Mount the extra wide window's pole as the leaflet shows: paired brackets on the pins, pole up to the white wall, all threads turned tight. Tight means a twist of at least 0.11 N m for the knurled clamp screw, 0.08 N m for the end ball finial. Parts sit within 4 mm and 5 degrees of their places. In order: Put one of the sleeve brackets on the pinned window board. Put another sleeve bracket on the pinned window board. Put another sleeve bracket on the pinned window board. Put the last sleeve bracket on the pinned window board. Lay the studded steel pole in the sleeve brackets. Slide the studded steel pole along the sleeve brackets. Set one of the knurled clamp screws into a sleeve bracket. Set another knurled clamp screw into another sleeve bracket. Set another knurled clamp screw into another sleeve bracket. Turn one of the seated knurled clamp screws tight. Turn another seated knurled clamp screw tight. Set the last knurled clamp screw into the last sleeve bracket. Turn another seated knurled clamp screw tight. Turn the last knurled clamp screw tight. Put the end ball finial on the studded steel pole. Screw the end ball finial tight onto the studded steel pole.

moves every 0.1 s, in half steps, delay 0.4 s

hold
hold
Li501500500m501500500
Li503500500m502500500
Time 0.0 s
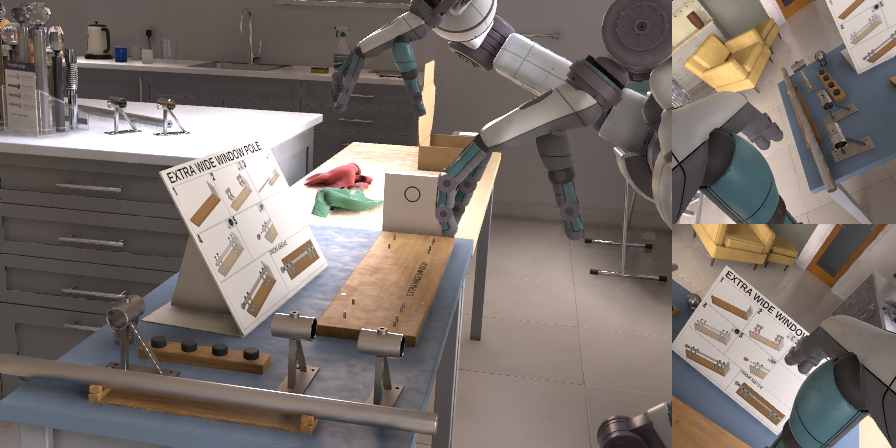C515 R520545634501600500401501515119t521486652i530630654m506630655e581518736 L553559490499600500599501485119t521514652i530370654m506370654e654582451

Lm503500500
Li503499500
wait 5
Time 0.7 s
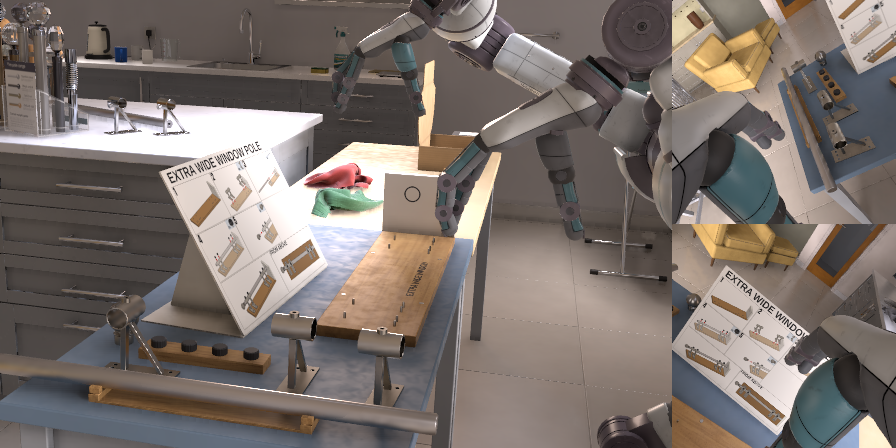C515 R520545634501600500401501515119t521486652i530630654m506630655e581518736 L553559490499600500599501485119t521514652i533370654m509370654e654582451

Ri501500500m501500500
Ri503500500m502500500
Rm503500500
Ri503501500
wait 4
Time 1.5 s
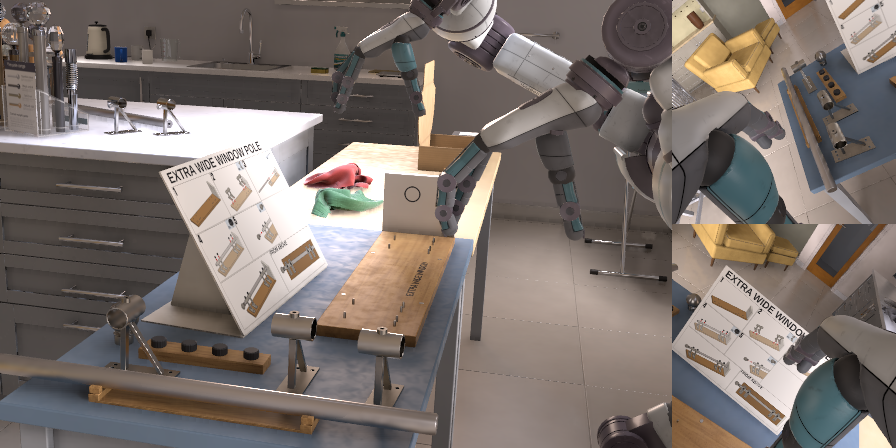C515 R520545634501600500401501515119t521486652i533629654m508630655e581518736 L553559490499600500599501485119t521514652i534370654m509370654e654582451

R500496500e493508497 L500496500
R502484500e485520495 L502486500e490498502
R502472500e478520492 L502472500e484492503
R502460500e479510488 L500460500e482478503
R502448500e481500485 L500448502e484464503
R502442500e482494483 L500442502500500500500e484458501
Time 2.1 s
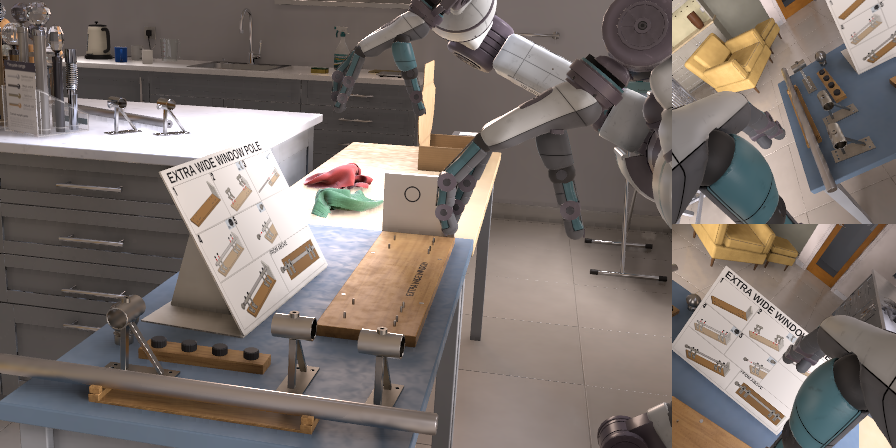C515 R520544634501600500401501515119t521486652i534630654m509630655e580518736 L553559490499600500599501485119t521514652i534370654m509370654e654582451

R500440500e486488482 L500440500e484456501
R498446500500500502500e491482485 L500446500e488456500
R500456498e494480489 L500456500e494462501
R500456500e493480487 L500456500e494462501
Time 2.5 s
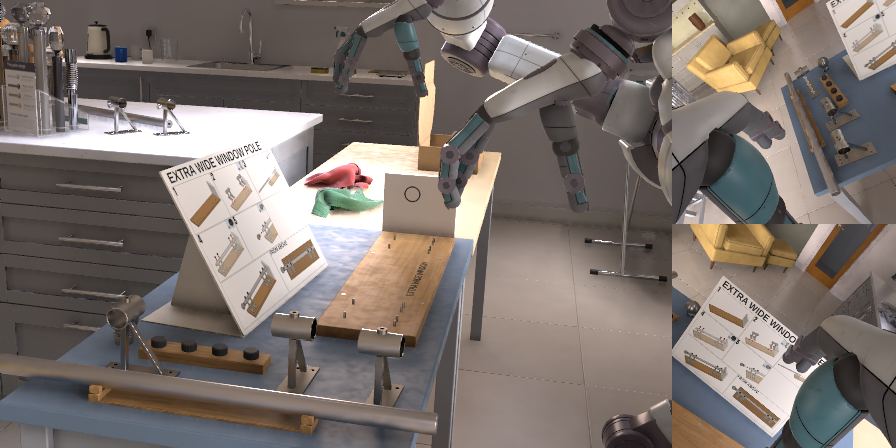C515 R521534634500600500401500515119t521486652i534630654m509630655e576521734 L553549490499600500599501485119t521514652i534370654m509370654e651578451

R500454500e493478487 L500454500e494462501
R500454500e495476487 L498452500e494458501
R500452500e495476487 L498452500e494458501
R500452500e495476485 L500452500e494458501
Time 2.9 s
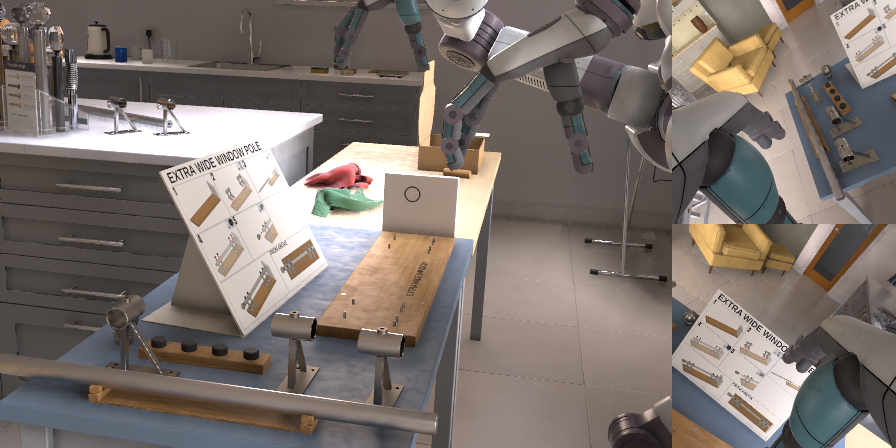C515 R521524634499600500401500515119t521486652i534630654m509630655e574517731 L553539490499600500599501485119t521514652i534370654m509370654e648569451

R500456500e495480485 L500454500e494462501
R500460500e493486483 L500460500e494464503
R498468500500500498500e493490485 L498466500e496470503
R496480501e495498485 L498478500e497480505
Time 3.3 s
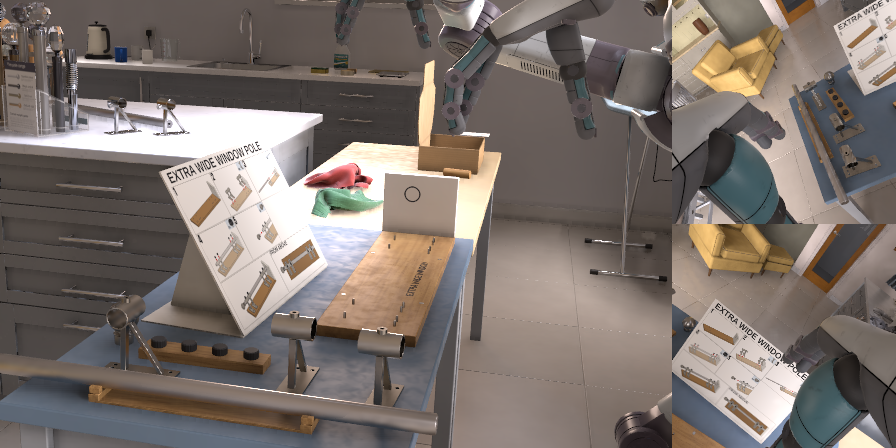C515 R521513634499600500401499515119t521486652i534630654m509630655e573513729 L553528490499600500599501485119t521514652i534370654m509370654e647560451

R496496499e494508489 L498492502e493496505
R498502498
L498502500
hold
